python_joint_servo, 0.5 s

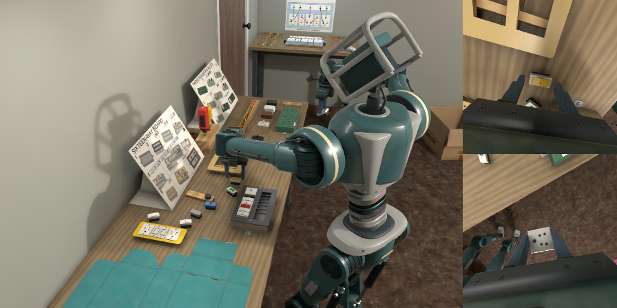R joints 98 51 -105 68 -82 82 -10, 555 -393 213, 2 1 -100, 43 -90 0, 44. L joints 79 18 -107 61 -88 67 -4, 555 123 43, -1 -1 -100, -74 -67 1, 59. Torso joints 474. Base. Camera -600 961 1047, 69 -49 -53, -59 -81 -2
right.servo_j([1.710, 0.895, -1.838, 1.195, -1.427, 1.431, -0.170])
right.gripper.move(0.044)
left.servo_j([1.384, 0.310, -1.869, 1.060, -1.542, 1.171, -0.069])
left.gripper.move(0.059)
torso.move(0.474)
base.move(0.000, 0.000, 0.000)

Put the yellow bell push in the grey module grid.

right.gripper.move(0.030)
left.servo_j([1.361, 0.297, -1.871, 1.027, -1.547, 1.153, -0.082])
